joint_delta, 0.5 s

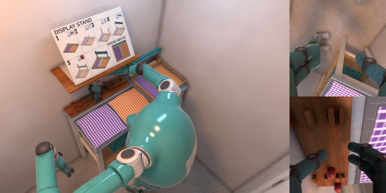R joints 66 50 -50 85 77 -81 -114, 548 -188 50, 10 21 -97, -92 40 0, 34, tips 0 -26 145, 12 25 146, -12 25 146. L joints 77 92 -68 117 -76 84 41, 362 343 148, -14 -5 -99, 99 -1 -14, 60, tips 0 39 146, 12 -38 146, -12 -38 146. Torso joints 471. Base. Camera -100 565 1270, 21 -60 -77, -90 -42 8

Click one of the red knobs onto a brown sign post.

R575376481370441526562500t500500500i500500500m500500500 L500500500500500500500501t500500500i500500500m500500500 B500500500
